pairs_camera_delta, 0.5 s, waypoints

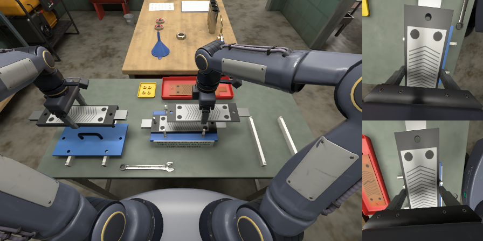R 81 -37 606, 0 58 82, 0 82 -58, 87. L -372 -21 592, 0 57 82, 0 82 -57, 88. Base. Head 0 55. Camera 1452, 0 -57 -82

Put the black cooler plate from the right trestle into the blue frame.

R: position x=-70 y=+10 z=+13 rotation rx=+0.6 ry=-0.3 rz=-0.6 grip=-10 | L: position x=+0 y=-1 z=-1 rotation rx=+0.2 ry=-0.1 rz=-0.2 grip=-10 | base forward=+0 left=+0 turn_left=+0.1 | head pan=+0.2 tilt=-0.5
